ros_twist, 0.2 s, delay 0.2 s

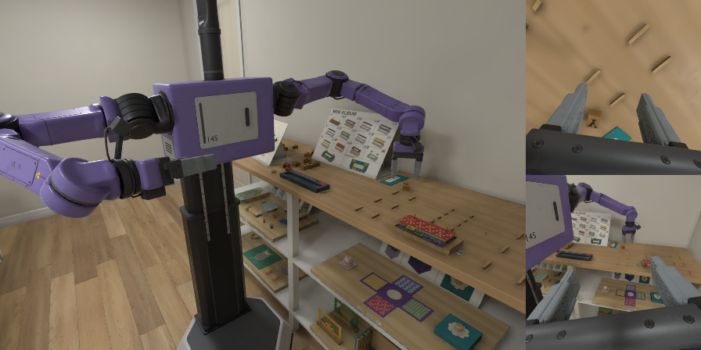R 371 -202 327, -18 98 -7, 95 19 23, 94. L 349 591 100, 0 0 -100, -80 -60 0, 66. Base. Camera 917 -387 505, -79 50 -35, 55 84 -5

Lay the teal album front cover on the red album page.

right_twist: {linear: {x: 0.000, y: 0.000, z: 0.000}, angular: {x: 0.00, y: 0.00, z: 0.00}}
right_gripper: {position: 0.094}
left_twist: {linear: {x: -0.144, y: 0.135, z: -0.001}, angular: {x: -0.01, y: 0.01, z: -0.68}}
left_gripper: {position: 0.066}
cmd_vel: {linear: {x: 0.000, y: 0.000}, angular: {z: 0.00}}
